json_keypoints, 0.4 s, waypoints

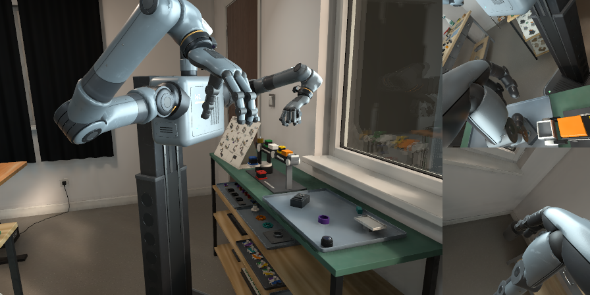R 456 -441 446, 0 0 -100, 98 -18 0, 96, tips 17 -13 122, 29 106 123, 6 107 125, -18 107 121. L 347 334 310, -1 1 -100, 39 92 1, 13, tips 17 -26 108, 26 -66 109, 6 -44 75, -13 -40 67. Base. Camera 759 -990 515, -49 84 -21, 87 50 -2
{"right": {"points": [455.2, -441.6, 566.1, 398.7, -430.9, 445.9, 512.8, -451.6, 446.3], "thumb": [16.9, -12.7, 121.9], "index": [29.1, 106.0, 123.5], "middle": [5.6, 107.0, 124.6], "ring": [-18.0, 106.8, 121.1]}, "left": {"points": [348.4, 332.4, 429.9, 353.5, 349.0, 310.1, 340.6, 318.9, 309.8], "thumb": [16.8, -25.9, 107.7], "index": [25.7, -66.0, 109.0], "middle": [5.6, -44.2, 74.9], "ring": [-13.1, -40.2, 66.7]}, "base": [0.0, 0.0, 0.000]}

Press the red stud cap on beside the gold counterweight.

{"right": {"points": [455.7, -441.7, 565.3, 399.3, -431.6, 445.0, 513.7, -451.1, 445.7], "thumb": [16.8, -12.7, 121.9], "index": [29.1, 105.9, 123.5]}, "left": {"points": [352.7, 354.6, 410.0, 357.9, 371.4, 290.2, 344.7, 340.9, 289.9], "thumb": [16.8, -25.9, 107.9], "index": [25.8, -66.0, 109.0], "middle": [5.6, -44.2, 75.0], "ring": [-13.3, -40.2, 67.1]}, "base": [-0.1, 0.0, 0.000]}
